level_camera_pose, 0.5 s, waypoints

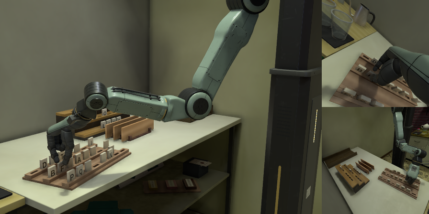R -326 415 1130, -4 100 2, -89 -5 46, 5, tips 19 39 149, 21 74 150, 8 53 90, -13 48 79. Base. Camera 477, 0 20 98, 100 -1 0
R419604532496600502411495546005t500500500i500500500m500500500r500500500 B500500500

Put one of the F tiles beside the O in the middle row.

R419607532496600502411495546000t500506500i501491500m500500501
